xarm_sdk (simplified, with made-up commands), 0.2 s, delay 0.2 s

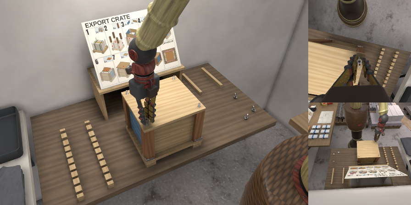R 589 89 274, 0 1 -100, 1 100 1, 16. Base. Camera 86 478 917, 57 -48 -67, -67 -75 -3
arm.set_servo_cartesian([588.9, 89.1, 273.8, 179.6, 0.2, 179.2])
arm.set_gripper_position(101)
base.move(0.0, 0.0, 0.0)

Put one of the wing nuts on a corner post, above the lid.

arm.set_servo_cartesian([588.1, 89.0, 265.2, 179.6, 0.2, 179.2])
arm.set_gripper_position(1)
base.move(0.1, 0.0, 0.0)
